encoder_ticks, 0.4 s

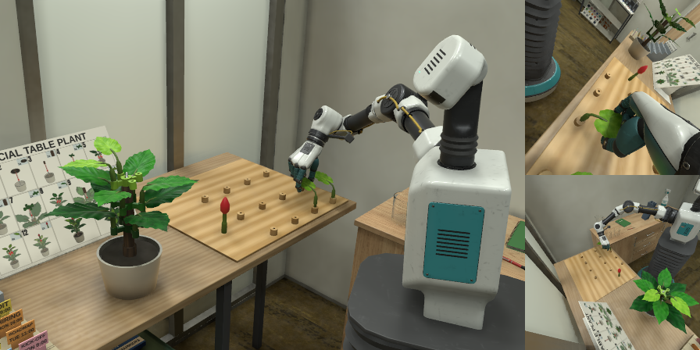R joints -53 113 54 1 72 53, 428 -556 81, 3 -1 -100, 38 92 0, 20, tips 15 21 124, 16 69 125, 7 44 65, -10 42 57, -22 42 52. Torso joints 273. Base. Camera 79 1044 823, 27 -88 -40, -95 -31 6
1447,3331,2661,2063,2862,2654,20,15,21,124,16,69,125,7,44,65,-10,42,57,-22,42,52,273,0,0,2048

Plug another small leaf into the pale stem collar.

1570,3315,2662,1954,2917,2723,5,15,27,123,16,63,123,7,44,65,-10,42,58,-21,41,53,273,0,0,2048
